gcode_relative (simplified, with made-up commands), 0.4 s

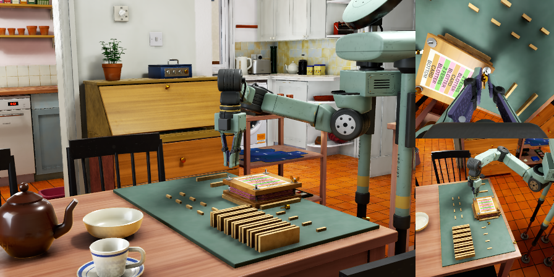R 662 115 876, 1 0 -100, 78 -63 1, 12. Base. Camera 946 1600 1199, -14 -98 -16, -99 15 -2

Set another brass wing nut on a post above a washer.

G91 G1 X0.5 Y-0.7 Z-2.8 A0.0 B0.0 C0.0 S0.1
